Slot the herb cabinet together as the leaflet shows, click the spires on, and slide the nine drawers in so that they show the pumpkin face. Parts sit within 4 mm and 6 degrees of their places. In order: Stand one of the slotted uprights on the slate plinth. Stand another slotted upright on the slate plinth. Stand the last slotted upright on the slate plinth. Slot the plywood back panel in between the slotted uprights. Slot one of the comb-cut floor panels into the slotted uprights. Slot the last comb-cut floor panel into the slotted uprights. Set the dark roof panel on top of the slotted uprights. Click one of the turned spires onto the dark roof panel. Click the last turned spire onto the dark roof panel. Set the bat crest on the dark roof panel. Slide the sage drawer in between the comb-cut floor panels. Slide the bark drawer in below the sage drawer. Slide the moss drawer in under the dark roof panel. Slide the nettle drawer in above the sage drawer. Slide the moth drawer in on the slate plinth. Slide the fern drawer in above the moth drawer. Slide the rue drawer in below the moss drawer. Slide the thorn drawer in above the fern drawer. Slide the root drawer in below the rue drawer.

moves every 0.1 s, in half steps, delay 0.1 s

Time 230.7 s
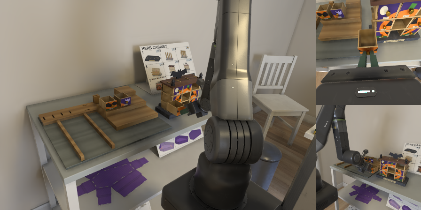C527 R537616466452564560578500562010e551489423

R584494569
R580494567
R566496556
R546496541
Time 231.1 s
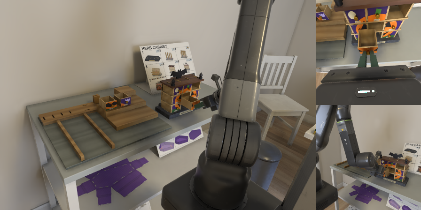C527 R555615481452564560578500562010e568491423

R523498521
R506498505
hold
hold
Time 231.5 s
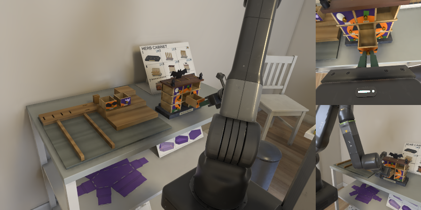C527 R560615485452564560578500562010e573492424

hold
hold
R498498499
R497498501
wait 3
